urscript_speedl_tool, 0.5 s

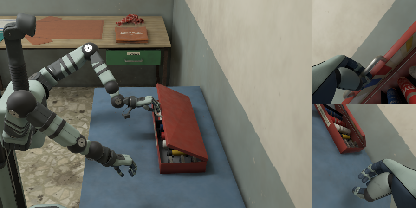R -90 977 1093, 15 99 8, 90 -17 41, 19, tips 12 23 104, 18 55 105, 4 55 106, -11 55 102. L 36 965 1535, 72 69 5, -69 72 -6, 0, tips 13 -39 103, 18 -44 105, 4 -39 104, -10 -37 101. Base. Camera 1132, 1 52 86, 100 -3 0

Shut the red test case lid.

speedl(in_tool([0.000, 0.000, 0.000, 0.00, 0.00, 0.00]), a=5) # right
rq_move(193) # right
set_thumb([0.000, 0.000, 0.000]) # right
set_index([0.000, 0.000, 0.000]) # right
set_middle([0.000, 0.000, 0.000]) # right
set_ring([0.000, 0.000, 0.000]) # right
speedl(in_tool([-0.001, 0.023, 0.009, 0.04, 0.00, 0.00]), a=5) # left
rq_move(255) # left
set_thumb([0.000, 0.000, 0.000]) # left
set_index([0.000, 0.000, 0.000]) # left
set_middle([0.000, 0.000, 0.000]) # left
set_ring([0.000, 0.000, 0.000]) # left
set_base([0.000, 0.000, 0.000])
